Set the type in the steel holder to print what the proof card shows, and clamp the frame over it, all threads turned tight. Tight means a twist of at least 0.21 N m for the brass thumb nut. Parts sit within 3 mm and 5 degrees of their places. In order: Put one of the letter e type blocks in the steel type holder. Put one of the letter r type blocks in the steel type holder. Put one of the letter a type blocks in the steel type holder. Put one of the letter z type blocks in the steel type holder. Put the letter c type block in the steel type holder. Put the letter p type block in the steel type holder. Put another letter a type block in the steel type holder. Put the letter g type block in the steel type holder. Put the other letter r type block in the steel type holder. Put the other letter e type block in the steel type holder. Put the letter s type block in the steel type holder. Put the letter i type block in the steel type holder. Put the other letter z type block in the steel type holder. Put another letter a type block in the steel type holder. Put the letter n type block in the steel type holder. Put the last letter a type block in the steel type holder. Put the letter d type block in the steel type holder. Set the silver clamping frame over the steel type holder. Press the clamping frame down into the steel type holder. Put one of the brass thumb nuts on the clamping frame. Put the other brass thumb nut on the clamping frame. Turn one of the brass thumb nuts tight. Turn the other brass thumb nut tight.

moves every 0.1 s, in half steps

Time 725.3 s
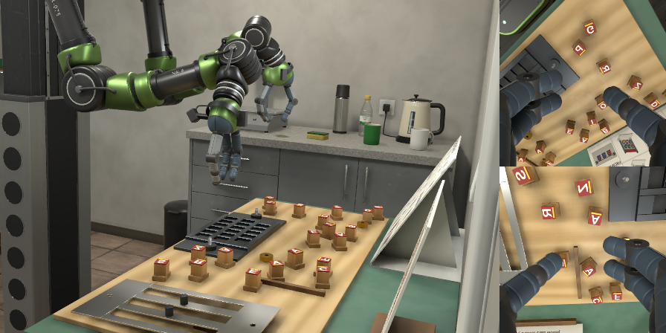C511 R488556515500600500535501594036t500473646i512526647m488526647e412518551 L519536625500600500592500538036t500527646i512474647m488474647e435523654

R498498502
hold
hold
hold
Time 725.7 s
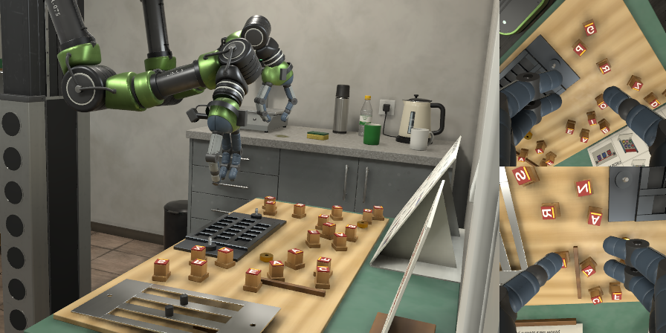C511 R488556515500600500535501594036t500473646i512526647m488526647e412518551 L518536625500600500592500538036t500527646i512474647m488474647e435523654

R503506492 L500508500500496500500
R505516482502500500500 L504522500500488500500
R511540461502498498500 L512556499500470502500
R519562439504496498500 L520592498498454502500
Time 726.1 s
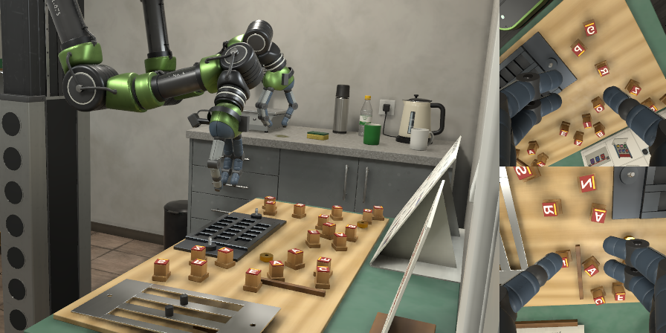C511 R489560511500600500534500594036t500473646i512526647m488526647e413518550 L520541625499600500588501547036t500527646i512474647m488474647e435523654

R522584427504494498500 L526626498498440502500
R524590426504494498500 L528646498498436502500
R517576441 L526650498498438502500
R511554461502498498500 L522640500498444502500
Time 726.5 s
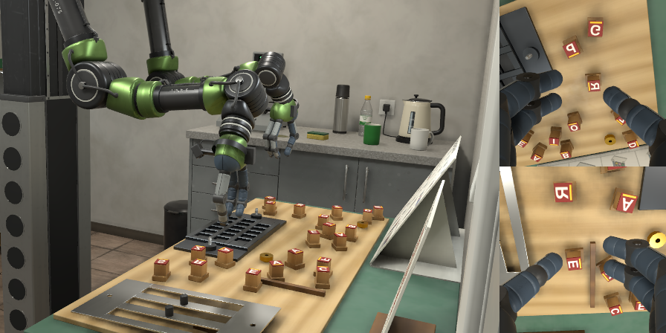C511 R493573500500600503532497595036t500473646i512526647m488526647e417516545 L524564624498600498568503573036t500527646i512474647m488474647e437522652

R504528480 L514606501498458500500
L508568503498472500500
L504534502
hold
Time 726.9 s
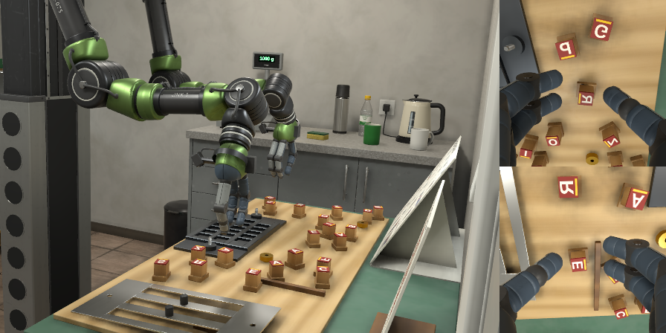C511 R493575499501600503532497595036t500473646i512526647m488526647e417515544 L526575625498600497556504583036t500527646i512474647m488474647e440522651

hold
hold
hold
B501500500
B508500500
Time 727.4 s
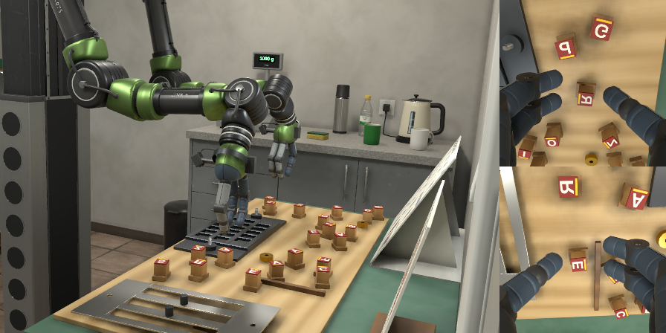C511 R493575498501600503532497595036t500473646i512526647m488526647e418515544 L526576625498600497555504583036t500527646i512474647m488474647e441522651

B519500499
B530500499
B533500499
B527500500
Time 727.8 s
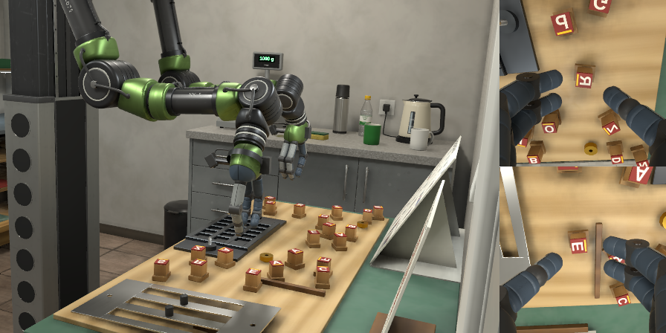C511 R502575494501600503532497595036t500473646i512526647m488526647e427515540 L536575620498600497556504583036t500527646i512474647m488474647e451522647

B514500500
L488494505500500498500
hold
R483490507
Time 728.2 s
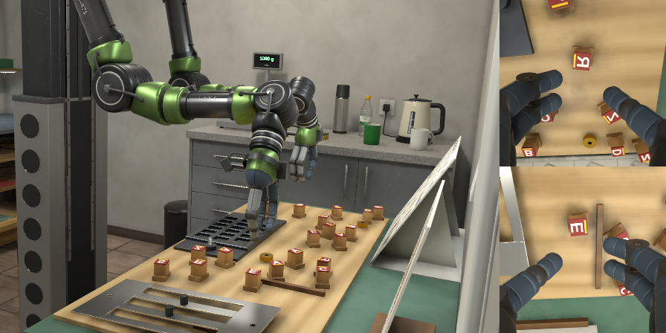C511 R506575493501600503532497595036t500473646i512526647m488526647e429516539 L540576619498600497556504583036t500527646i512474647m488474647e453522646

hold
hold
hold
hold
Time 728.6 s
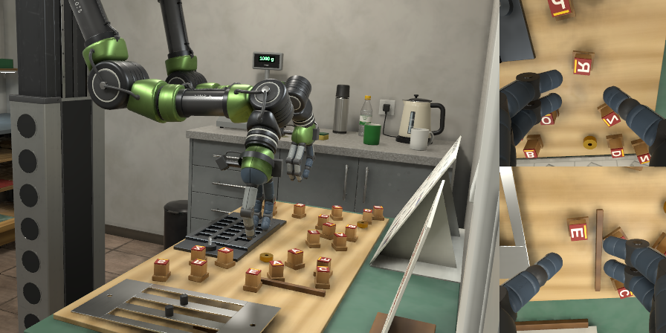C511 R506575493501600503532497595036t500473646i512526647m488526647e431515538 L539576619498600497556504583036t500527646i512474647m488474647e453522645

hold
hold
hold
hold
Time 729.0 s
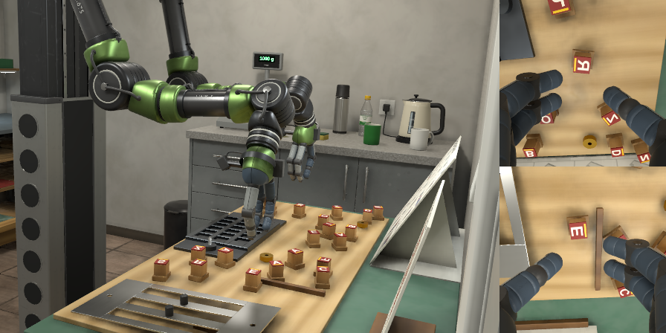C511 R506575493501600503532497595036t500473646i512526647m488526647e430515539 L539575619498600497556504583036t500527646i512474647m488474647e453522646

hold
hold
R500502500 L500502500
R496514502e502514500 L498514502e502514500
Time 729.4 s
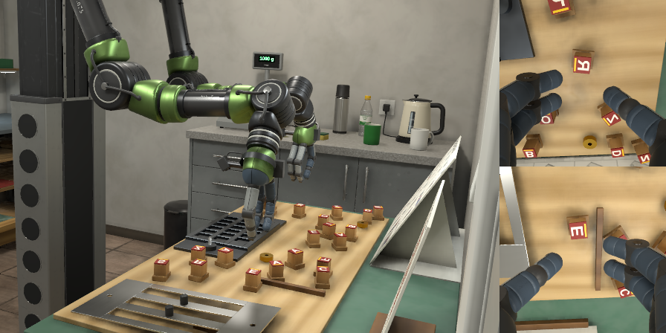C511 R506576493501600503532497595036t500473646i512526647m488526647e430515539 L539576619498600497556504583036t500527646i512474647m488474647e453522646

R496530502e502532500 L496530502e502532500
R496548502e502548498 L496548502e502548498
R498558502e504554498 L498558502e502556498
R500556500e504556498 L498556500e502556498
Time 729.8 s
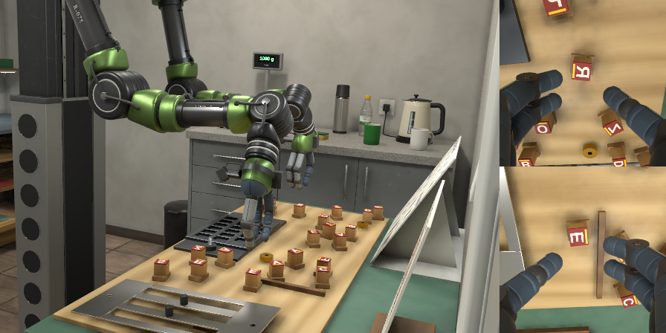C511 R506582493501600503532497595036t500473646i512526647m488526647e430521539 L539582619498600497556504583036t500527646i512474647m488474647e453528646

R500544500e502550498 L500544500e502550498
hold
L498510502
R496502502
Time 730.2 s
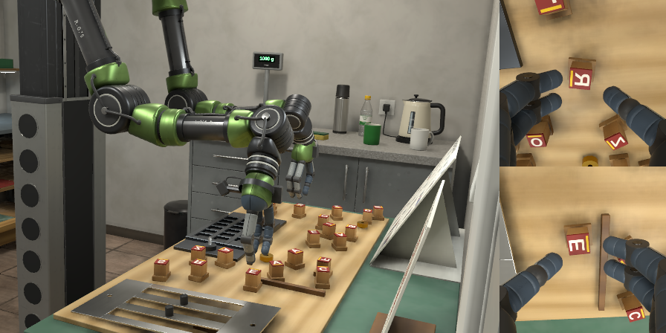C511 R506588493501600503532497595036t500473646i512526647m488526647e430528539 L539588619498600497556504583036t500527646i512474647m488474647e453534646

hold
hold
hold
hold
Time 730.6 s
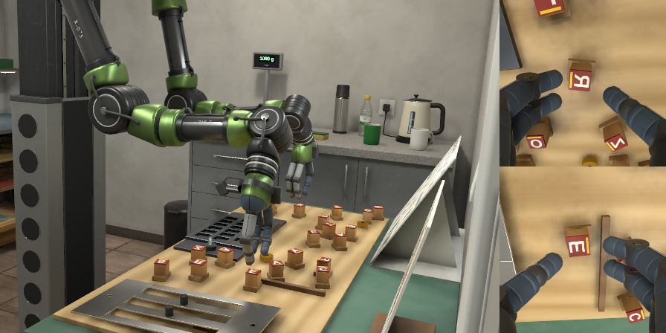C511 R506588493501600503532497595036t500473646i512526647m488526647e430528539 L539588619498600497556504583036t500527646i512474647m488474647e453534646

R500516498t500501500i500499500m500499500
R500534494
R498544494
R498544496
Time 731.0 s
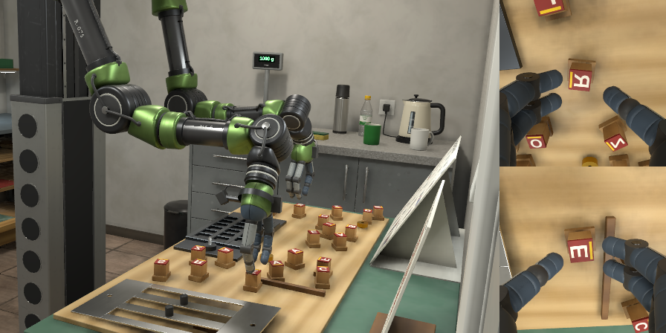C511 R506593492500600503532497595034t500474646i512525647m488525647e431527538 L539588619498600497556504583036t500527646i512474647m488474647e453534646

R498536500
R498526500
R498514502
hold
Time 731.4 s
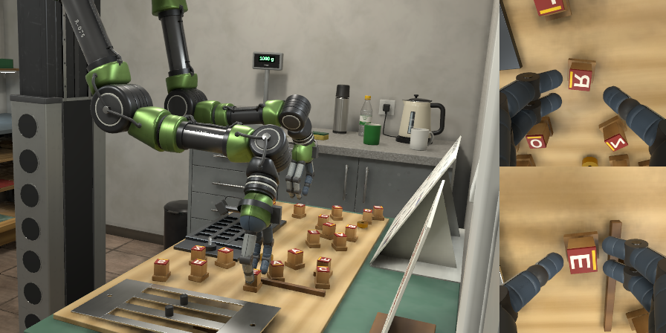C511 R506597492501600503532497595034t500474646i512525647m488525647e431527538 L539588619498600497556504583036t500527646i512474647m488474647e453534646

hold
hold
Rt500505500i500495500m500495500
Ri500494500m500494500
Rt500506500i500494500m500494500
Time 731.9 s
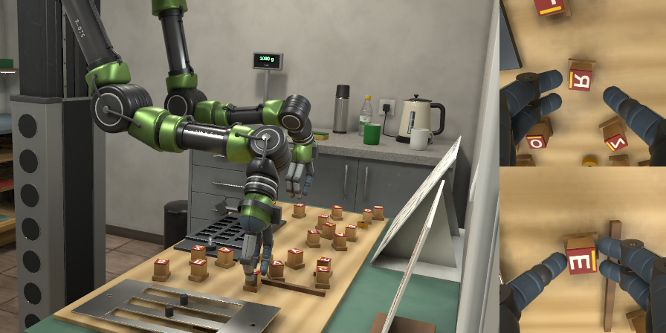C511 R506597492501600503532497595026t500478646i512521647m488521647e431527538 L539588619498600497556504583036t500527646i512474647m488474647e453534646

Rt500506500i500494500m500494500
Rt500506500i500494500m500494500
Rt500501499i500498499m500498499
Rt500506498i500495498m500495498
Rt500511495i500491496m500491496
Rt500514494i500489496m500489496
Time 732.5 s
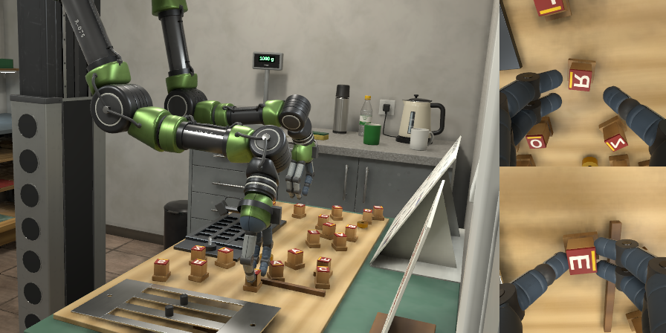C511 R506597492501600503532497595020t500481646i512518647m488518647e431527538 L539588619498600497556504583036t500527646i512474647m488474647e453534646

hold
Rt500513495
hold
R498494500
R498486500
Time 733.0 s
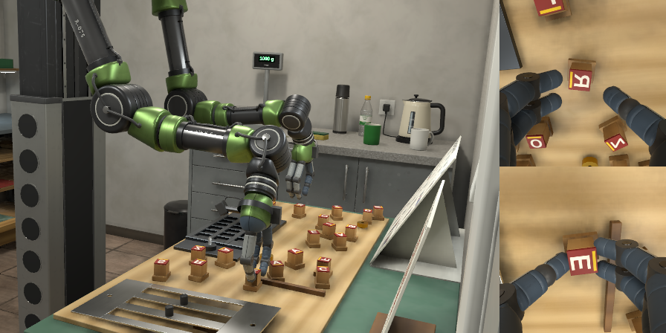C511 R506597492501600503532497595019t500482645i512518647m488518647e431527538 L539588619498600497556504583036t500527646i512474647m488474647e453534646

R498474500
R498454502
R498436504500498498500
R495434514500492500500
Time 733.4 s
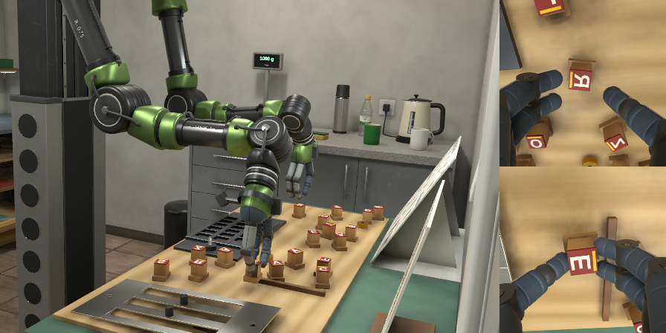C511 R506591492501600503532497595019t500482645i512518647m488518647e431528538 L539588619498600497556504583036t500527646i512474647m488474647e453534646

R492442531500484500500
R480458571500466500500
R471470610500446500500
R463480646500428500500
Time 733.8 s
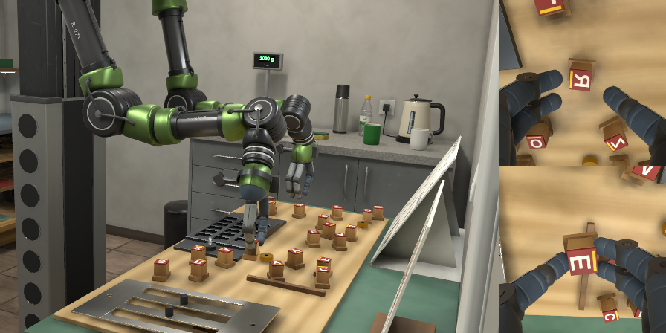C511 R504584501501600503517497599019t500482645i512518647m488518647e424531543 L539588619498600497556504583036t500527646i512474647m488474647e453534646

R457484665500418500500
R455488673502414500500
R454490675502412500500
R454496677502410500500
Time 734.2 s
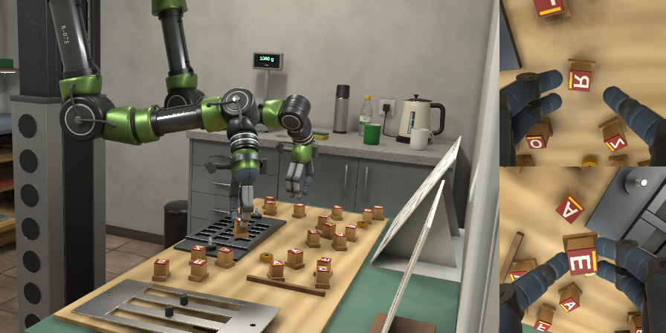C511 R498582527499600503472497596019t500482645i512518647m488518647e408535551 L539588619498600497556504583036t500527646i512474647m488474647e453534646

R454500677502410500500
R454506679502410500500
R454510677502412500500
R457514669502416500500
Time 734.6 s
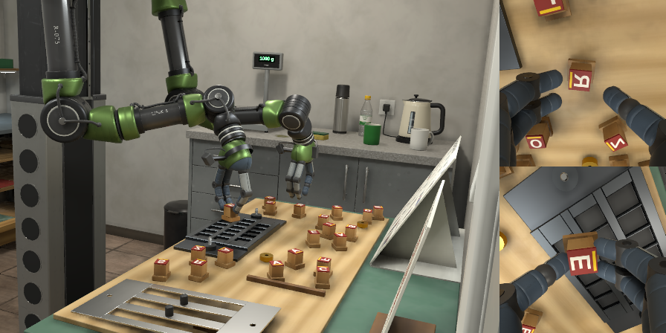C511 R492582555497600502430497571019t500482645i512518647m488518647e396536553 L539588619498600497556504583036t500527646i512474647m488474647e453534646

R460514653502424500500
R469512616502442500500
R480508579502460500500
R489504541
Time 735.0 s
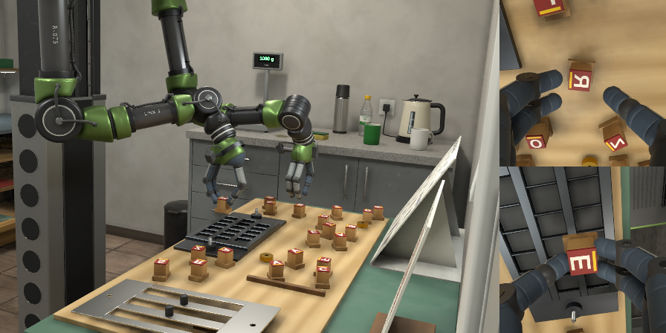C511 R487584576497600500409497542019t500482645i512518647m488518647e392536552 L539588619498600497556504583036t500527646i512474647m488474647e453534646

hold
hold
hold
hold
R496504504502502500500 L498502496t500499500i500502500m500502500
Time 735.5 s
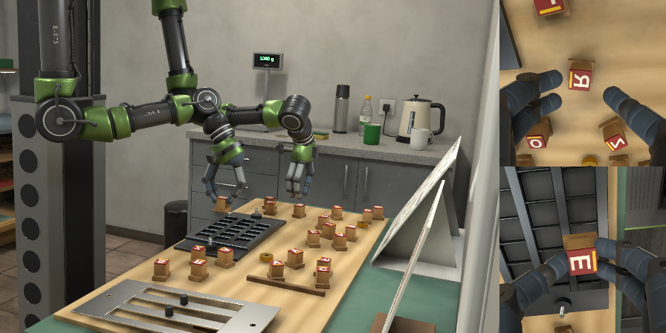C511 R486584578497600501408496538019t500482645i512518647m488518647e392536552 L539588619498600497556504583036t500527646i512474647m488474647e453534646

R495508508504502502500 L499506492i500501500m500501500
R493522510 L499518490
R495534508504502502500 L499528492
R496542504 L498538496
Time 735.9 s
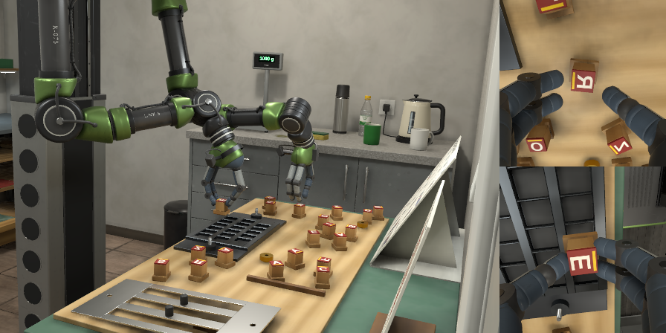C511 R486587579495600503408495539019t500482645i512518647m488518647e392536552 L539591618498600497556504583034t500526646i512475647m488475647e454534645

R498544502 L498538498
R498538500 L496534500
R498530500 L498524500
R498524500
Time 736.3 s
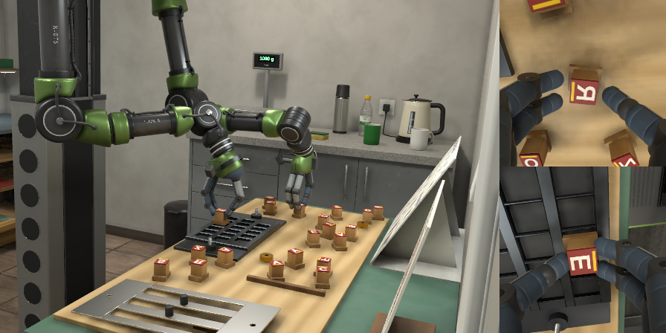C511 R486594580495600503408494540019t500482645i512518647m488518647e392536552 L539596618498600497556504583034t500526646i512475647m488475647e454534645

R498518500t500512496i500489496m500489496 L498506500
R498514502
hold
R498504502
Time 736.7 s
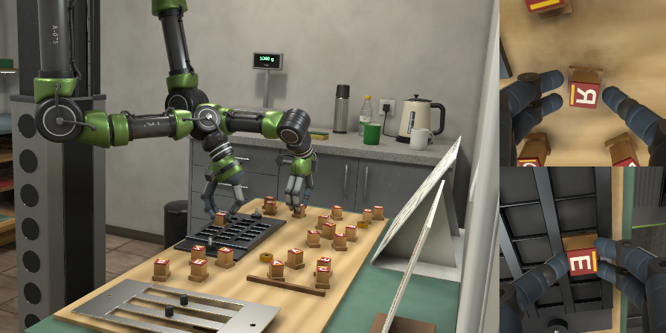C511 R486596580495600503408494540018t500482645i512517646m488518647e392536552 L539597618498600497556504583034t500526646i512475647m488475647e454534645

hold
hold
R498498500
R498492500
R498482500
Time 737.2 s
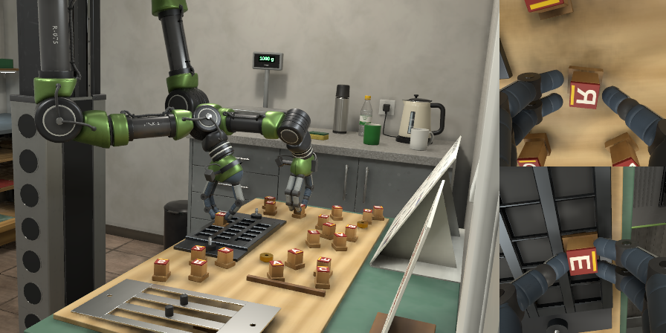C511 R486595579495600503408494540019t500482645i512517646m488517647e392536552 L539597618498600497556504583034t500526646i512475647m488475647e454534645

R498476502
R498478502
hold
hold
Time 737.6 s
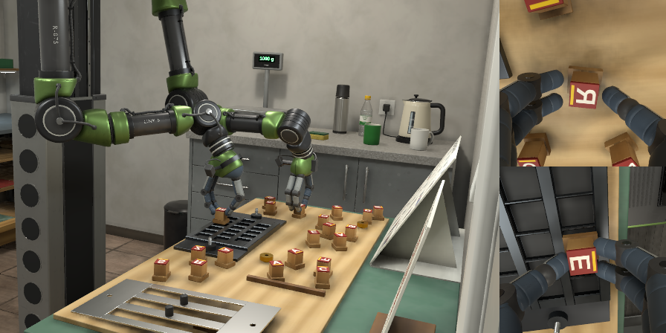C511 R486592580495600504408494540019t500482645i512517646m488517647e392536552 L539597618498600497556504583034t500526646i512475647m488475647e454534645

hold
hold
R498500500498500498500
R498502498
R496508500
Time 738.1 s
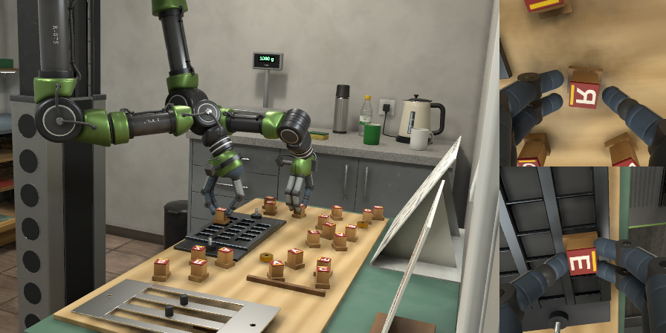C511 R486592580496600503408495540019t500482645i512517646m488517647e392536552 L539597618498600497556504583034t500526646i512475647m488475647e454534645

R496512500
R498512500
R498512500
R498512500
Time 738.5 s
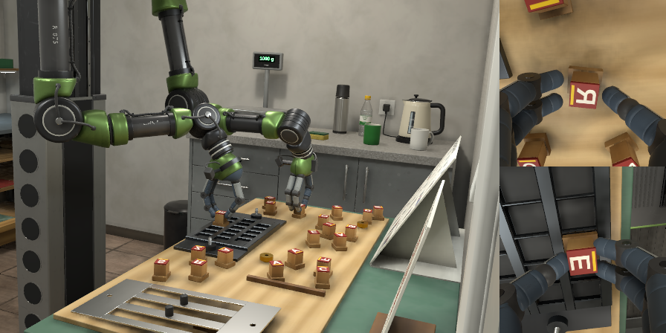C511 R486594580496600503408495540019t500482645i512517646m488517647e392536551 L539597618498600497556504583034t500526646i512475647m488475647e454534645

R498512500
hold
hold
hold
R498498500
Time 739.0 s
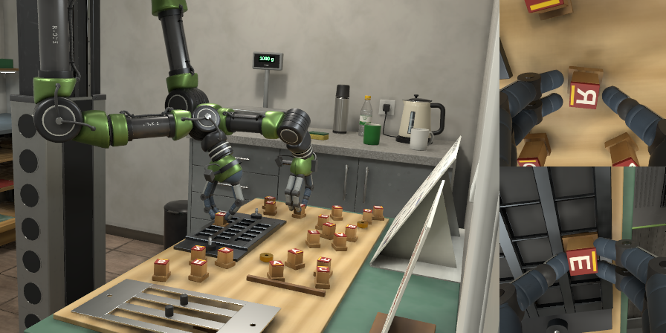C511 R486596580496600503408495540019t500482645i512517646m488517647e392536551 L539597618498600497556504583034t500526646i512475647m488475647e454534645

R498490500
R498482500
R498476500
R498480500
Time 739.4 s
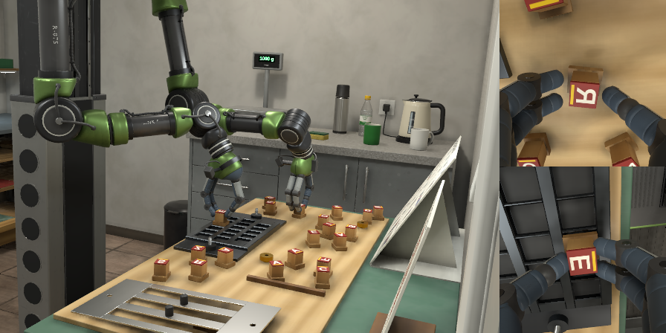C511 R486593579496600503408495540019t500482645i512517646m488517647e392536551 L539597618498600497556504583034t500526646i512475647m488475647e454534645

R498486500
hold
hold
hold
R498502502500502498500
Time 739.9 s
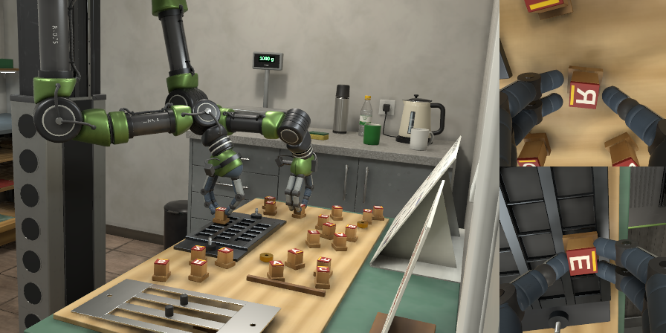C511 R486592579496600503408495540019t500482645i512517646m488517647e392536551 L539597618498600497556504583034t500526646i512475647m488475647e454534645

R498504502
R498508502
R498512500
R498512500
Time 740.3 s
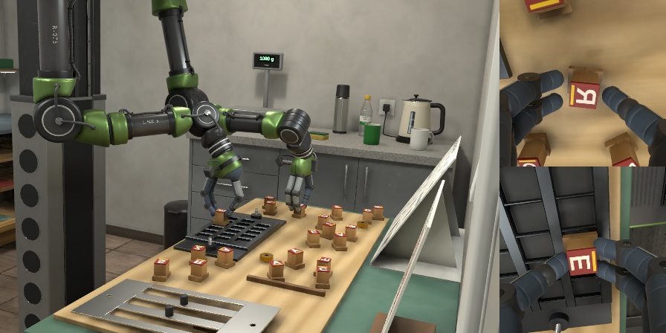C511 R486593580497600503409496540019t500482645i512517646m488517647e392536551 L539597618498600497556504583034t500526646i512475647m488475647e454534645

R498512500
R498512500
R498512500
hold
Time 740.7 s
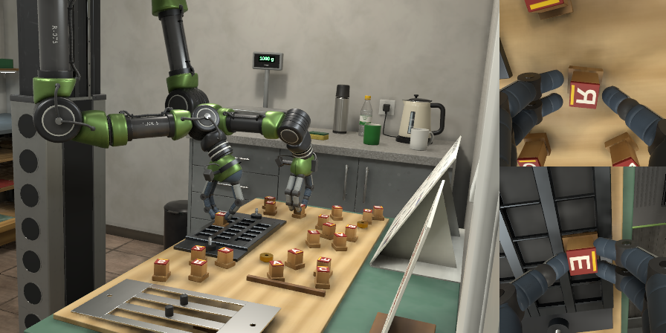C511 R486596579497600503409496540019t500482645i512517646m488517647e392536551 L539597618498600497556504583034t500526646i512475647m488475647e454534645

hold
R498504502
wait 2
R498498500
R498490500
R498482502
